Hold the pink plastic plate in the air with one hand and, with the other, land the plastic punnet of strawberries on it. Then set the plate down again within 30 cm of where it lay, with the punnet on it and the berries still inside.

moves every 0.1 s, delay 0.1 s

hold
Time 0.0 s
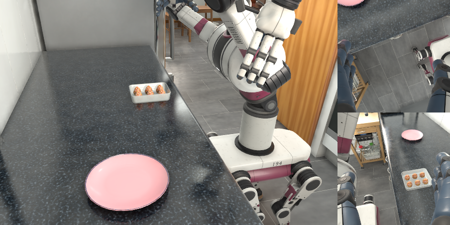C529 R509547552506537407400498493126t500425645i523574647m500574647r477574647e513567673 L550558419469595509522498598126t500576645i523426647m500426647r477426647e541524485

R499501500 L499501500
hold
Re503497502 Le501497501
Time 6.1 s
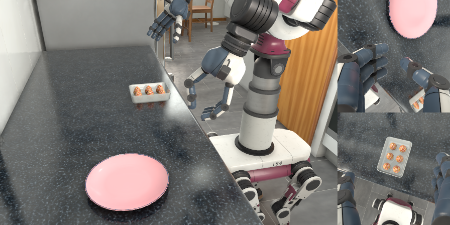C529 R497569524456582463447510584126t500425645i523574647m500574647r477574647e513508625 L519579401460592497412462528020t500520644i523482646m500482646r477482646e541508481

R493521484506513496500e486568461 L483520490505483500500
R492526483506513496500e494561460 L481524490505483501500
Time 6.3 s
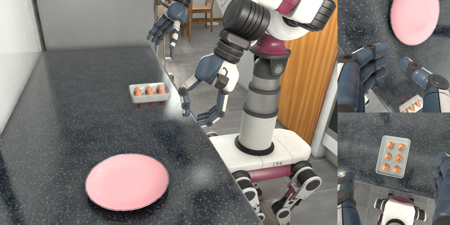C529 R496573521456585471456508589126t500425645i523574647m500574647r477574647e508523618 L515583399461592495409462515020t500520644i523482646m500482646r477482646e541511480

R491528482506513496500e501551460 L481526490505482501500
R493527484505511497500e505542463 L483526490505483501500t500501500
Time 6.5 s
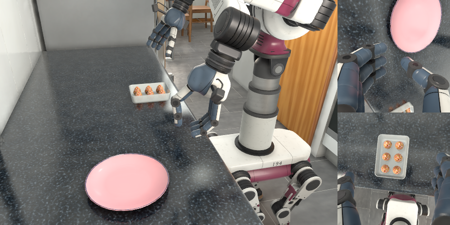C529 R494579517457588479465505593126t500425645i523574647m500574647r477574647e507536610 L511588397461592494408461502023t500521645i523481647m500481647r477481647e540514478

R494523486504509498500e506530471 L483524491504485501500
R495518490503507498500e506520477 L487519493503489501500
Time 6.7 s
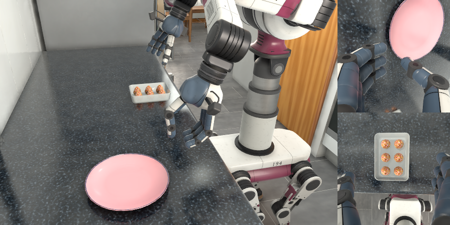C529 R492584514458590485472503596126t500425645i523574647m500574647r477574647e508545602 L507594395462592493409461489023t500521645i523480647m500480647r477480647e539518476

R497512492502505499500e505511484 L491513496502492500500
R499506496501503500500e503506491 L496506498
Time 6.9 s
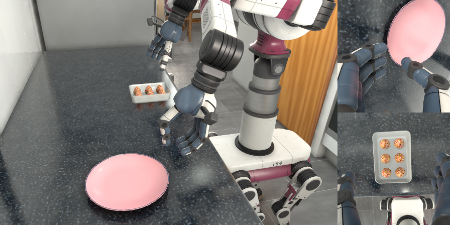C529 R491588512459591490477501597126t500425645i523574647m500574647r477574647e509550597 L505597394462592492410461481024t500522645i523480647m500480647r477480647e538522475

Re501502497
hold
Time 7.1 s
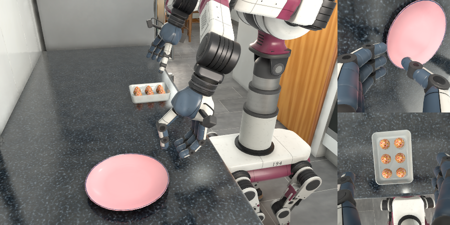C529 R491589512459591491479500598126t500425645i523574647m500574647r477574647e510551595 L504598393462592491410461479024t500522645i523480647m500480647r477480647e538523474

R499500500 L500499500
hold
R497505499 L499504499
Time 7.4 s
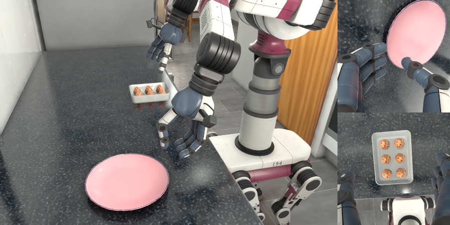C529 R491589512459591491479500598126t500425645i523574647m500574647r477574647e510551595 L504598393462592491410461479024t500522645i523480647m500480647r477480647e538523474

R494514498 L496511498
R490524496 L494520497
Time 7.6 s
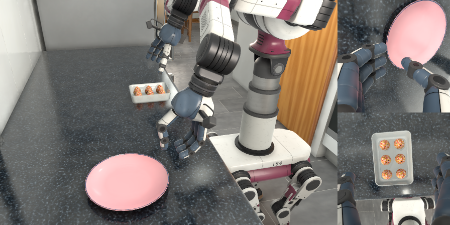C529 R490590512459591491479500598126t500425645i523574647m500574647r477574647e510551595 L504599393462592491410461479024t500522645i523480647m500480647r477480647e538523474

R486532495501499500500 L492525497500500501500
R487534496e503517497 L493528497e500519494
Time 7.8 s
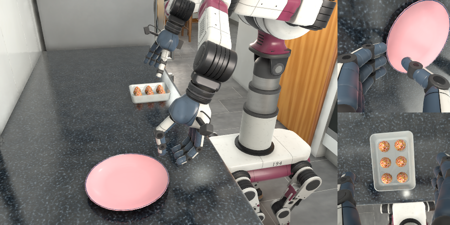C529 R488596511459591491478500598126t500425645i523574647m500574647r477574647e510553595 L502604392462592491410461479024t500522645i523480647m500480647r477480647e538526473

R491532497e504518499 L493526497e499520495
R495528499t500505500i500495500m500495500r500495500e503516500 L494523498
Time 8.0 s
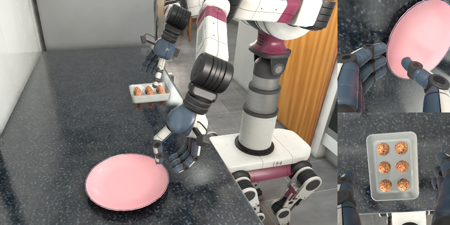C529 R485603510459591491478499597126t500425645i523574647m500574647r477574647e511556594 L501610392462592492410461479024t500522645i523480647m500480647r477480647e538529471

R498525500 L495518499
R500523500 L495513499
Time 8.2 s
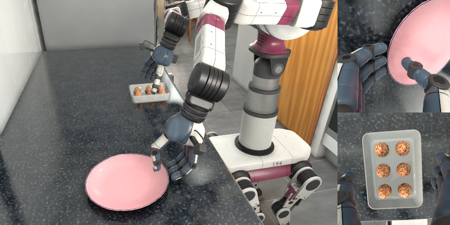C529 R484609510459591491478499597126t500427645i523571647m500571647r477571647e511560594 L499615391462592492410461479024t500522645i523480647m500480647r477480647e538533470

R500520500t500503501i500499500m500499500r500499500 L493507498
R500514500t500512503i500494502m500494502r500494502 L493503498
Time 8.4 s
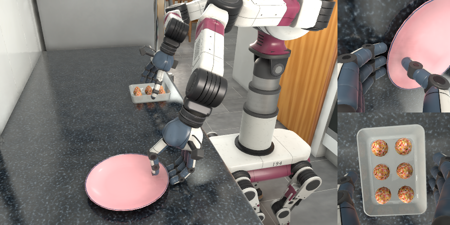C529 R484614509459591491478499597121t500430645i523569647m500569647r477569647e512562594 L498617391462592492410461479024t500522645i523480647m500480647r477480647e538535469

R500507501t500503501i500498500m500498500r500498500 L496501499
Rt500511502i500494501m500494501r500494501
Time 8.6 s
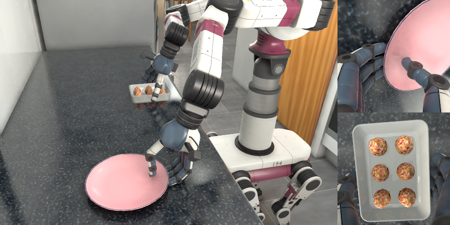C529 R484616510459591491478499597115t500434647i523567648m500567648r477567648e512563594 L497617391462592492410461479024t500522645i523480647m500480647r477480647e539536468

R500500500t500516503i500492502m500492502r500492502
Rt500494498i500503499m500503499r500503499
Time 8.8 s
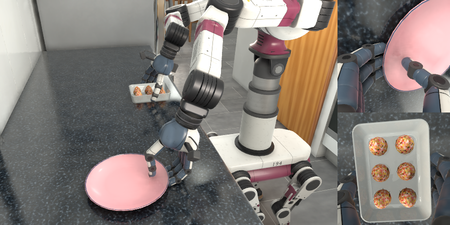C529 R484616510459591491478499597110t500437647i523564648m500564648r477564648e512564594 L497617391462592491410461479024t500522645i523480647m500480647r477480647e539536468

Rt500490496
Rt500496498i500502499m500503499r500502499 Lt500495500i500504500m500504500r500504500
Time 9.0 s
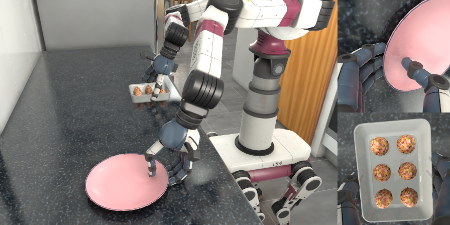C529 R484616510459591491478499597109t500437647i523564648m500564648r477565648e512564594 L497617391462592491410461479024t500522645i523480647m500480647r477480647e539536468

Rt500515501i500493501m500493501r500492501 Li500505500m500505500r500505500
Rt500531502i500484502m500484502r500484502 L499500500t500495500i500505500m500505500r500505500
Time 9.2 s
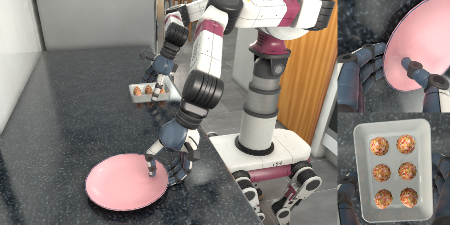C529 R484616510459591491478499597116t500433646i523566647m500566647r477566647e512564594 L497617391462592491410461479021t500520645i523482647m500482647r477482647e539536468

Rt500502499i500499499m500499499r500499499 L498500499t500495500i500505500m500505500r500505500
Rt500498499i500500499m500502499r500501499 L498500499t500495500i500505500m500505500r500505500
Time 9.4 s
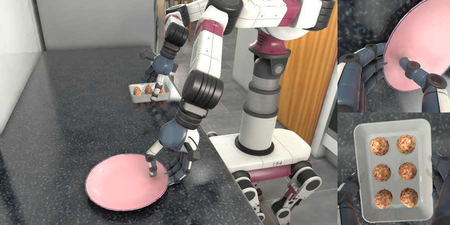C529 R484616510459591491478499597102t500442647i523562648m500561648r477561648e512564594 L496617391461592491410461479015t500517645i523485647m500485647r477485647e539536468

Rt500511501i500494501m500495501r500495501 L498501499t500495500i500505500m500505500r500505500
Rt500527500i500486502m500487502r500487502 L498500500t500495500i500505500m500505500r500505500
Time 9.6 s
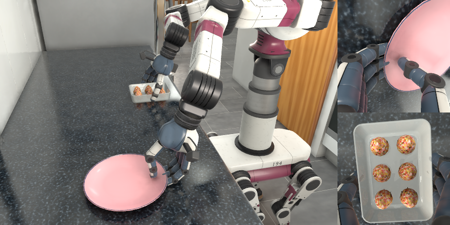C529 R484617510459591491478499597106t500439646i523563647m500563647r477563647e512564594 L496618391462592491410461479009t500515645i523488647m500487647r477487647e539537468

Rt500531500i500484503m500485503r500484503 Lt500495500i500505500m500506500r500506500
R500499500t500531499i500481502m500483502r500483502 Lt500499499i500501499m500501499r500501499
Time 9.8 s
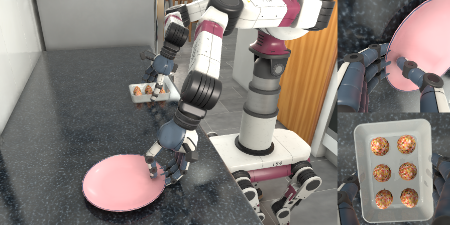C529 R484617510459591491478499597102t500442646i523562647m500561648r477561647e512564594 L496618391462592491410461479006t500513645i523489647m500489647r477489647e539537467

R500495500 L500500500499500503500t500488494i500506497m500506497r500506497
R500489500m500483501 L501499500498500507500t500478488i500511495m500510495r500511495
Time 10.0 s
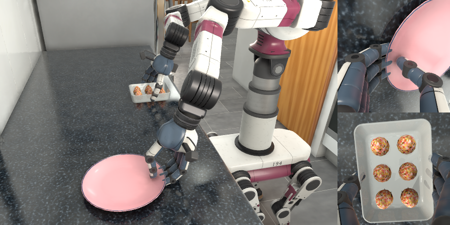C529 R484616510459591491478499597101t500442646i523562647m500561648r477560647e512564594 L496618391461592491411460479006t500514646i523490647m500490647r477490647e539537468

R500483500 L501498501498500510500t500472483i500515493m500515493r500515493
R501479500e499493499 L502498501497500513500t500475485
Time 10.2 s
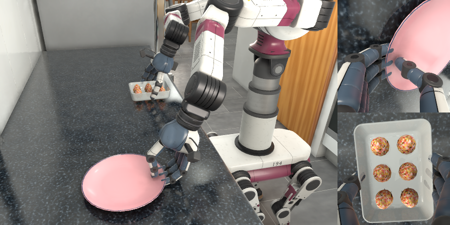C529 R484614510459591491478499597101t500442646i523562647m500561648r477560647e512562594 L496617391455589490413454480001t500510644i523491646m500491646r477492646e539536468

R500475499500499500500 L502499500496500516500i500514493e500495502
R499473498 L502498500496500518500t500477487
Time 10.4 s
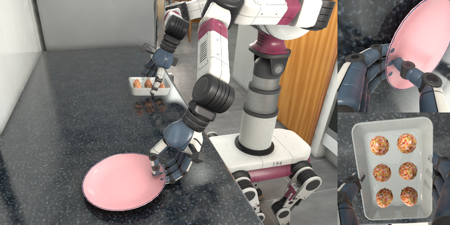C529 R484609510459591491478499597101t500442646i523562647m500561647r477560647e511561594 L496617391446583488419445481000t500509643i523492646m500492646r477492646e539533468

R498470497500498500500 L502498500496500518500i500513494
R498467496500498500500 L502497501496500519500i500512495
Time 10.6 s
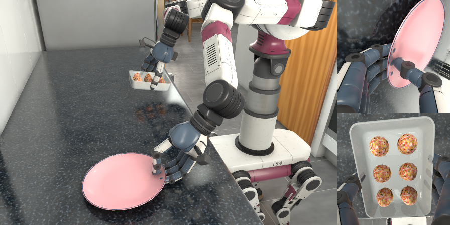C529 R484603509459591491477500597101t500442646i523561647m500561647r477561647e511558594 L496616391436575485427434483000t500509643i523493645m500493645r477493645e539533468

R498466495500497500500e498483495 L501492505496501518500e502500498
R497467494500496500500e499484495 L500485509496500517500e499498502
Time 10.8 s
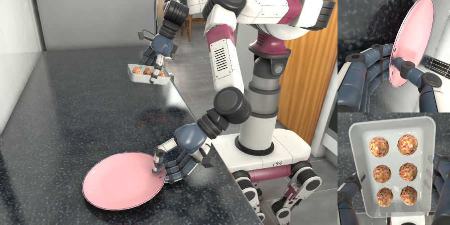C529 R484596508459591490475500597101t500443646i523561647m500561647r477561647e510554593 L496615391426565483437424485000t500509643i523494645m500494645r477494645e539532467

R495470492500493500500e500484494 L500478515496500517500e498492507
R494474488500491500500 L500473521496501516500e498487510
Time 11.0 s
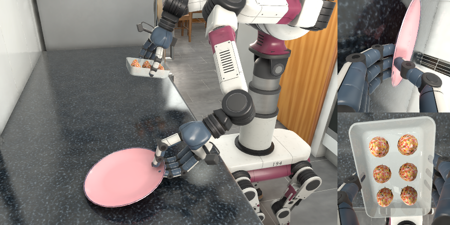C529 R483589507460591488471499596101t500443646i523561647m500561647r477561647e510551592 L496611393419555481446417488000t500509644i523494645m500494645r477494645e539532467

R494480486500489500500 L499474531497504514500t500475485i500510496m500510496r500510496e497486514
R493487486500489500500 L498481541498506511500e496487518
